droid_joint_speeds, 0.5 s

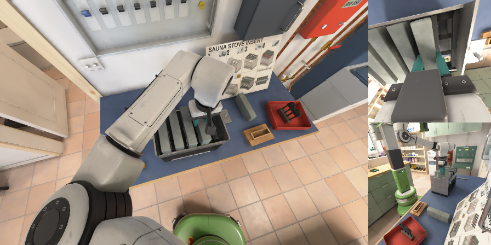R joints -78 71 93 110 -71 -94 -47, 705 138 216, 0 1 -100, 25 -97 -1, 34. Torso joints 534. Camera 502 197 651, 41 1 -91, 3 -100 0

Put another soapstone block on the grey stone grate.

[-0.01, -0.03, 0.04, -0.02, 0.04, 0.03, 0.02, 0.77, 0.000]
